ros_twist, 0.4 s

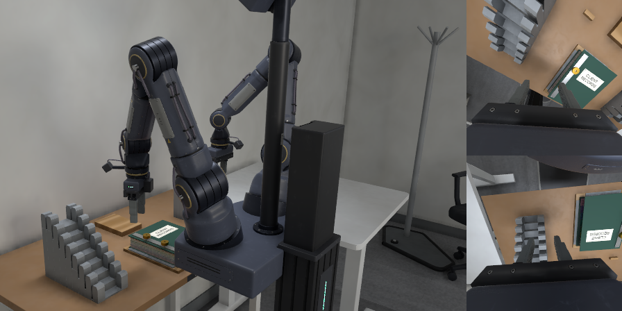R 306 -200 211, 0 0 -100, -2 100 0, 40. L 314 190 195, 1 0 -100, 48 -88 1, 60. Base. Camera -647 1079 746, 55 -79 -27, -81 -58 4

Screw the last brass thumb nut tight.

right_twist: {linear: {x: 0.001, y: 0.000, z: 0.000}, angular: {x: 0.00, y: 0.00, z: 0.00}}
right_gripper: {position: 0.040}
left_twist: {linear: {x: -0.010, y: 0.018, z: 0.013}, angular: {x: 0.00, y: 0.00, z: 0.14}}
left_gripper: {position: 0.060}
cmd_vel: {linear: {x: 0.000, y: 0.000}, angular: {z: 0.000}}
